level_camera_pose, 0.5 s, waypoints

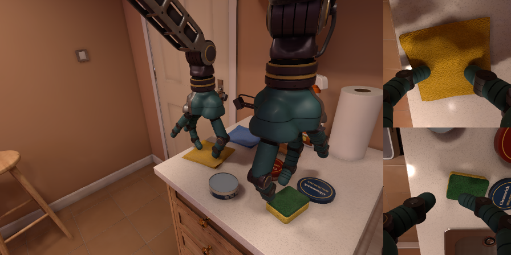R 170 339 373, 0 100 0, 75 0 66, 40, tips 0 -36 232, 37 164 206, 0 32 235, -37 164 206. L 23 421 682, 0 100 0, 66 0 -75, 60, tips 0 45 232, 37 -164 206, 0 -42 234, -37 -165 206. Camera 451, -4 43 90, 100 9 0
R543585343500600500575500566040t500500500i500500500m500500500r500500500 L506605421500600500566500425060t500500500i500500500m500500500r500500500

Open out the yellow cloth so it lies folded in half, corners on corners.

Rr500499500 L499606412499600500560501420061m500499501
